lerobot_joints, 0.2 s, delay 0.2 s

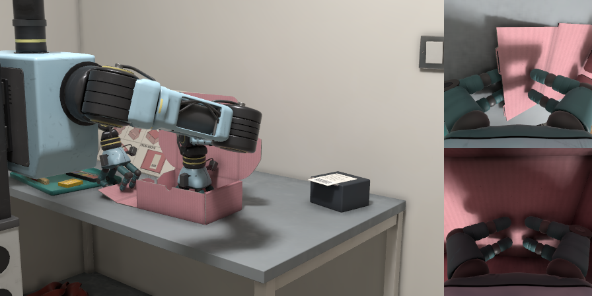R joints 72 23 -93 89 -109 75 -28, 474 -36 -3, 7 6 -100, 12 -99 -5, 17, tips 19 -17 109, 19 17 110, -19 15 108, -19 -16 109. L joints 40 59 -54 102 -103 76 -50, 458 247 1, 4 -27 -96, 11 -96 27, 32, tips 19 24 109, 19 -24 109, -19 -24 110, -19 23 109. Torso joints 647. Base. Camera -595 -1122 485, 72 67 -20, 68 -73 0
{"right_j1.pos": 72.4, "right_j2.pos": 23.0, "right_j3.pos": -92.7, "right_j4.pos": 89.1, "right_j5.pos": -108.7, "right_j6.pos": 75.5, "right_j7.pos": -28.4, "right_grip.pos": 15, "right_thumb_x.pos": 18.6, "right_thumb_y.pos": -16.6, "right_thumb_z.pos": 109.2, "right_index_x.pos": 18.6, "right_index_y.pos": 16.9, "right_index_z.pos": 109.5, "right_middle_x.pos": -18.6, "right_middle_y.pos": 14.9, "right_middle_z.pos": 108.1, "right_ring_x.pos": -18.6, "right_ring_y.pos": -16.5, "right_ring_z.pos": 109.3, "left_j1.pos": 40.4, "left_j2.pos": 59.0, "left_j3.pos": -53.6, "left_j4.pos": 101.5, "left_j5.pos": -102.7, "left_j6.pos": 75.9, "left_j7.pos": -50.0, "left_grip.pos": 28, "left_thumb_x.pos": 18.6, "left_thumb_y.pos": 23.6, "left_thumb_z.pos": 109.2, "left_index_x.pos": 18.6, "left_index_y.pos": -24.2, "left_index_z.pos": 109.0, "left_middle_x.pos": -18.6, "left_middle_y.pos": -24.3, "left_middle_z.pos": 109.5, "left_ring_x.pos": -18.6, "left_ring_y.pos": 23.4, "left_ring_z.pos": 108.9, "t1.pos": 647.0, "forward.pos": 0.0, "left.pos": 0.0, "turn_left.pos": 0.0}

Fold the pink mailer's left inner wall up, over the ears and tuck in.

{"right_j1.pos": 71.7, "right_j2.pos": 23.0, "right_j3.pos": -93.3, "right_j4.pos": 89.0, "right_j5.pos": -110.0, "right_j6.pos": 74.1, "right_j7.pos": -27.9, "right_grip.pos": 15, "right_thumb_x.pos": 18.6, "right_thumb_y.pos": -16.6, "right_thumb_z.pos": 109.2, "right_index_x.pos": 18.6, "right_index_y.pos": 16.9, "right_index_z.pos": 109.4, "right_middle_x.pos": -18.6, "right_middle_y.pos": 27.8, "right_middle_z.pos": 118.1, "right_ring_x.pos": -18.6, "right_ring_y.pos": -18.4, "right_ring_z.pos": 112.0, "left_j1.pos": 36.6, "left_j2.pos": 62.0, "left_j3.pos": -48.2, "left_j4.pos": 100.7, "left_j5.pos": -89.4, "left_j6.pos": 70.0, "left_j7.pos": -57.8, "left_grip.pos": 17, "left_thumb_x.pos": 18.6, "left_thumb_y.pos": 16.3, "left_thumb_z.pos": 109.1, "left_index_x.pos": 18.6, "left_index_y.pos": -17.4, "left_index_z.pos": 109.0, "left_middle_x.pos": -18.6, "left_middle_y.pos": -17.7, "left_middle_z.pos": 109.5, "left_ring_x.pos": -18.6, "left_ring_y.pos": 16.5, "left_ring_z.pos": 108.9, "t1.pos": 646.2, "forward.pos": 0.0, "left.pos": 0.0, "turn_left.pos": 0.0}
